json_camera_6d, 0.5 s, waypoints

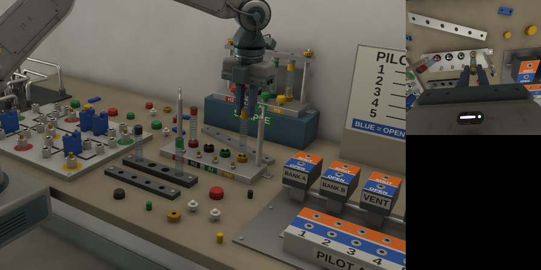R 99 -56 1049, -2 91 40, 83 24 -50, 18. Base. Camera 1369, 3 -92 -40
{"arm": {"position": [0.099, -0.056, 1.049], "rotation": [0.551, -0.327, 0.768, 0.834, 0.239, -0.496], "gripper": 0.018}, "base": [0.000, 0.000, 0.000]}

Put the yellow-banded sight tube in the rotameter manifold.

{"arm": {"position": [0.098, -0.045, 1.054], "rotation": [0.550, -0.329, 0.767, 0.835, 0.234, -0.498], "gripper": 0.010}, "base": [0.000, 0.000, 0.000]}
